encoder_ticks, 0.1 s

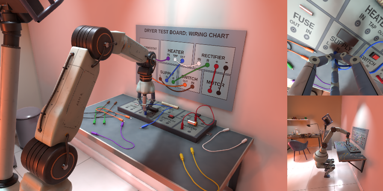R joints -9 12 88 -3 66 97, 511 72 62, 0 0 -100, 5 -100 0, 2, tips 0 -9 146, 8 3 145, -9 4 145. Torso joints 19. Base. Camera -222 -545 505, 71 61 -36, 66 -76 1
1944,2188,3049,2017,2797,3152,2,0,-9,146,8,3,145,-9,4,145,19,0,0,2048

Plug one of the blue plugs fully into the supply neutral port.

1943,2190,3050,2018,2798,3152,0,0,-9,145,5,3,144,-6,3,144,19,0,0,2048
